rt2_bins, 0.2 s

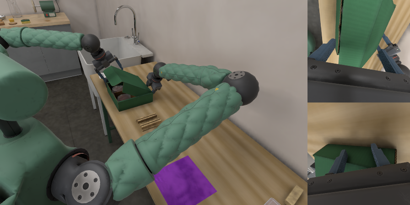R 805 -58 45, 18 42 -89, -53 -72 -45, 59. L 651 104 199, 34 -26 -90, 72 -55 43, 107. Base. Camera -87 -479 702, 73 31 -61, 42 -91 3

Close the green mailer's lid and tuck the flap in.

0 128 128 128 128 128 128 117 127 128 133 137 141 128 6 128 128 128
